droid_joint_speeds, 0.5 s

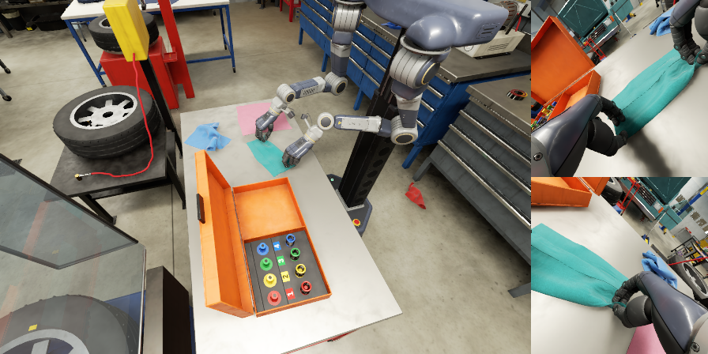R joints -58 -3 43 96 -1 -57 6, 447 -111 15, 0 0 -100, 98 19 0, 0, tips 16 44 122, 23 57 125, 6 56 124, -10 43 56, -22 41 51. L joints 17 -20 -44 102 -44 -55 49, 374 75 14, 10 2 -99, -97 -21 -11, 17, tips 16 -36 122, 23 -68 125, 7 -67 125, -10 -40 66, -21 -39 59. Torso joints 681. Base. Camera 670 765 817, -16 -62 -77, -97 26 -1

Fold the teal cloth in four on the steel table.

[0.00, 0.00, 0.00, 0.00, 0.00, 0.00, 0.00, 1.00, 0.000, 0.000, 0.000, 0.000, 0.000, 0.000, 0.000, 0.000, 0.000, 0.000, 0.000, 0.000, 0.000, 0.000, 0.000, -0.01, -0.04, 0.01, 0.01, -0.03, 0.01, 0.02, 1.00, 0.004, -0.043, -0.016, -0.003, 0.025, -0.007, -0.001, 0.024, -0.009, 0.000, 0.002, -0.008, 0.002, -0.002, -0.006, 0.000, 0.000, 0.000, 0.000]
